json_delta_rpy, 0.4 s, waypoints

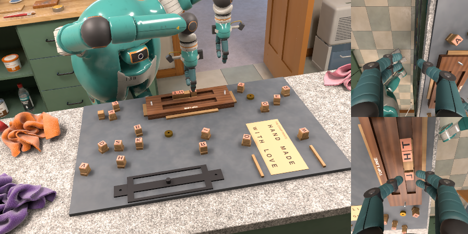R 443 46 939, 1 1 -100, -84 54 0, 27, tips 0 -22 145, 12 21 146, -12 21 147. L 399 247 963, 0 0 -100, 84 -55 0, 31, tips 0 25 146, 12 -24 147, -12 -23 147. Base. Camera 1300 -627 1605, -66 45 -60, 61 79 -9

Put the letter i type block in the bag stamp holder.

{"right": {"position": {"x": 0.0, "y": 0.0, "z": 16.0}, "rotation": {"roll": -0.8, "pitch": 0.6, "yaw": -0.1}, "grip": 0.24, "thumb": {"thumb_x": 0.0, "thumb_y": -0.9, "thumb_z": 0.0}, "index": {"index_x": 0.0, "index_y": 2.0, "index_z": 0.0}, "middle": {"middle_x": 0.0, "middle_y": 2.0, "middle_z": 0.0}}, "left": {"position": {"x": -0.2, "y": 0.1, "z": -0.7}, "grip": 0.24, "thumb": {"thumb_x": 0.0, "thumb_y": -0.8, "thumb_z": -0.1}, "index": {"index_x": 0.0, "index_y": 0.3, "index_z": 0.0}, "middle": {"middle_x": 0.0, "middle_y": 0.6, "middle_z": -0.1}}, "base": {"forward": 0.1, "left": 0.0, "turn_left": 0.0}}
